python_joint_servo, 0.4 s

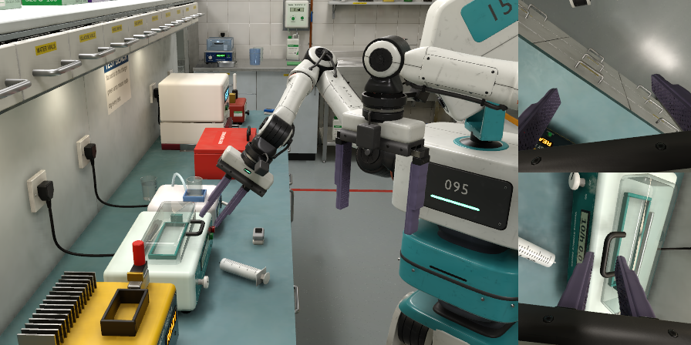R joints 22 128 -24 137 -102 61 -1, 365 -489 176, 41 -41 -81, 57 -57 58, 30. L joints 136 5 -97 77 -45 98 -108, 372 -28 334, 0 0 -100, 0 100 0, 128. Torso joints 371. Camera 1081 450 698, -64 -69 -33, -73 68 0
right.servo_j([0.381, 2.231, -0.415, 2.390, -1.782, 1.062, -0.018])
right.gripper.move(0.030)
left.servo_j([2.370, 0.088, -1.691, 1.342, -0.785, 1.713, -1.880])
left.gripper.move(0.128)
torso.move(0.371)

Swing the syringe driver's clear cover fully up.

right.servo_j([0.307, 2.159, -0.453, 2.339, -1.898, 1.035, 0.011])
right.gripper.move(0.000)
left.servo_j([2.370, 0.089, -1.691, 1.343, -0.785, 1.713, -1.880])
